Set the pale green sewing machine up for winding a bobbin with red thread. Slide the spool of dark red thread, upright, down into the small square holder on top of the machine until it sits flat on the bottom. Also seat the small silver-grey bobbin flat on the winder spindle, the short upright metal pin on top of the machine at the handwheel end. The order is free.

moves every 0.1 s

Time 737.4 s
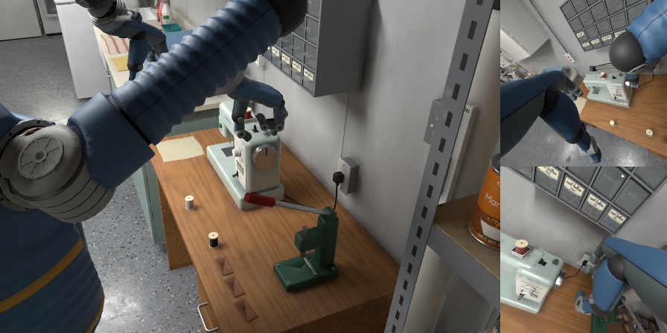C532 R510665550505600504595494529036t527532687i528617688m510570619r482565606e512546449 L433622546500600500461500408154t526517696i537333698m507332700r478331694e318506512

R491491465e507494485
R494494478e503499494
hold
R498498497
hold
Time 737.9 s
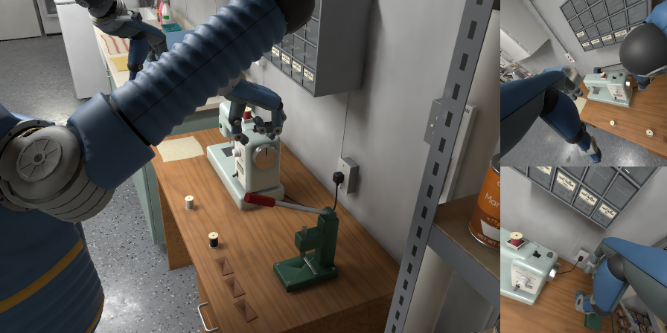C532 R509664542504600502596495529036t528532687i528617688m510570619r482565606e514543443 L433622546500600500461500408154t526517696i537333698m507332700r478331694e318506512

hold
hold
hold
hold
R498498499
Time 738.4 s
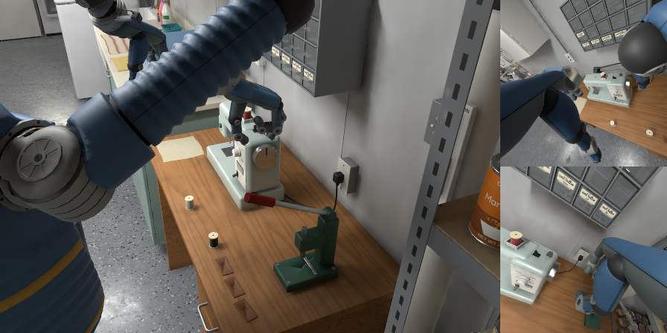C532 R509664542504600502596496529036t528532687i528617688m510570619r482565606e514543443 L433622546500600500461500408154t526517696i537333698m507332700r478331694e318506512

hold
hold
hold
hold
hold
